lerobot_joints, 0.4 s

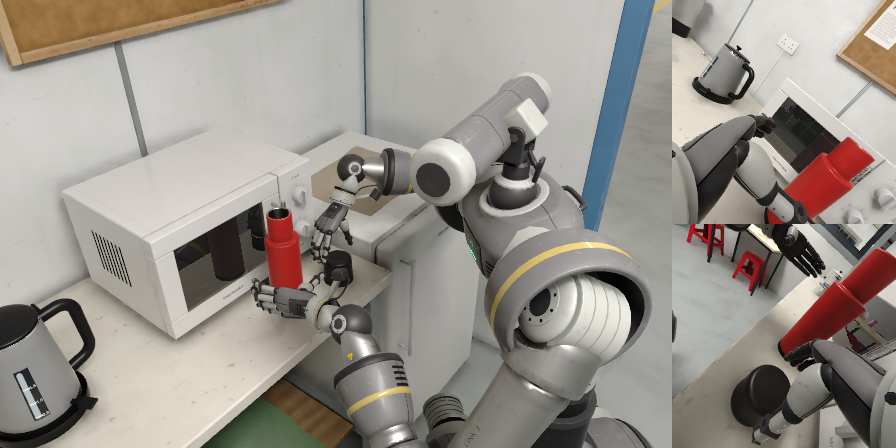R joints -19 53 42 119 92 -75 -40, 408 -402 881, -6 7 -100, 73 68 1, 81, tips 13 -11 103, 18 89 104, 3 90 105, -11 90 102, -23 85 87. L joints 50 18 -62 120 -4 -41 123, 518 -175 985, 5 -99 -15, -100 -5 0, 81, tips 13 26 94, 17 -105 93, 4 -105 95, -11 -106 92, -25 -102 74. Torso joints 194. Camera 472 700 1648, -5 -85 -53, -100 9 -4
{"right_j1.pos": -19.3, "right_j2.pos": 52.8, "right_j3.pos": 42.2, "right_j4.pos": 119.1, "right_j5.pos": 91.5, "right_j6.pos": -75.3, "right_j7.pos": -40.2, "right_grip.pos": 100, "right_thumb_x.pos": 13.1, "right_thumb_y.pos": -11.0, "right_thumb_z.pos": 103.0, "right_index_x.pos": 17.7, "right_index_y.pos": 88.8, "right_index_z.pos": 104.3, "right_middle_x.pos": 3.5, "right_middle_y.pos": 89.8, "right_middle_z.pos": 104.8, "right_ring_x.pos": -11.1, "right_ring_y.pos": 89.8, "right_ring_z.pos": 102.3, "right_little_x.pos": -22.8, "right_little_y.pos": 85.0, "right_little_z.pos": 87.3, "left_j1.pos": 49.6, "left_j2.pos": 17.8, "left_j3.pos": -62.4, "left_j4.pos": 120.4, "left_j5.pos": -3.6, "left_j6.pos": -40.7, "left_j7.pos": 122.6, "left_grip.pos": 100, "left_thumb_x.pos": 12.7, "left_thumb_y.pos": 26.3, "left_thumb_z.pos": 93.6, "left_index_x.pos": 17.2, "left_index_y.pos": -105.2, "left_index_z.pos": 93.3, "left_middle_x.pos": 3.6, "left_middle_y.pos": -105.4, "left_middle_z.pos": 94.8, "left_ring_x.pos": -10.8, "left_ring_y.pos": -106.3, "left_ring_z.pos": 91.6, "left_little_x.pos": -24.8, "left_little_y.pos": -101.7, "left_little_z.pos": 74.0, "t1.pos": 193.7}

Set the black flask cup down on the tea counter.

{"right_j1.pos": -17.5, "right_j2.pos": 57.7, "right_j3.pos": 52.5, "right_j4.pos": 121.2, "right_j5.pos": 98.4, "right_j6.pos": -83.7, "right_j7.pos": -32.9, "right_grip.pos": 100, "right_thumb_x.pos": 13.3, "right_thumb_y.pos": -10.9, "right_thumb_z.pos": 102.5, "right_index_x.pos": 17.8, "right_index_y.pos": 88.8, "right_index_z.pos": 104.6, "right_middle_x.pos": 3.5, "right_middle_y.pos": 90.0, "right_middle_z.pos": 104.7, "right_ring_x.pos": -11.0, "right_ring_y.pos": 89.1, "right_ring_z.pos": 102.2, "right_little_x.pos": -23.4, "right_little_y.pos": 87.7, "right_little_z.pos": 85.5, "left_j1.pos": 49.6, "left_j2.pos": 17.8, "left_j3.pos": -62.4, "left_j4.pos": 120.4, "left_j5.pos": -3.6, "left_j6.pos": -40.7, "left_j7.pos": 122.6, "left_grip.pos": 100, "left_thumb_x.pos": 12.6, "left_thumb_y.pos": 26.5, "left_thumb_z.pos": 93.5, "left_index_x.pos": 17.3, "left_index_y.pos": -105.2, "left_index_z.pos": 93.4, "left_middle_x.pos": 3.6, "left_middle_y.pos": -105.5, "left_middle_z.pos": 94.8, "left_ring_x.pos": -10.6, "left_ring_y.pos": -106.3, "left_ring_z.pos": 91.9, "left_little_x.pos": -24.9, "left_little_y.pos": -101.7, "left_little_z.pos": 73.9, "t1.pos": 193.8}
